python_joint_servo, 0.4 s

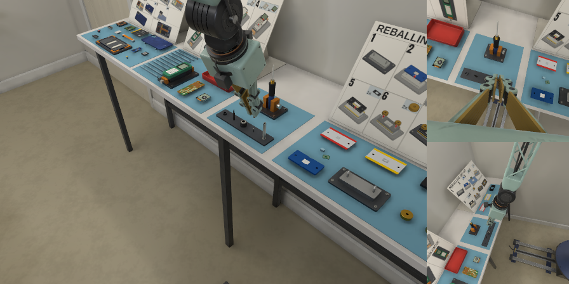R joints -9 53 109 2 -7 -2, 893 139 97, 41 6 -91, 16 -99 0, 5. Torso joints 280. Base. Camera 338 -377 640, 46 59 -66, 75 -66 -6
arm.servo_j([-0.161, 0.929, 1.904, 0.043, -0.121, -0.041])
arm.gripper.move(0.005)
torso.move(0.280)
base.move(0.000, 0.000, 0.000)

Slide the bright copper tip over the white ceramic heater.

arm.servo_j([-0.168, 0.857, 1.810, -0.004, 0.053, 0.003])
arm.gripper.move(0.000)
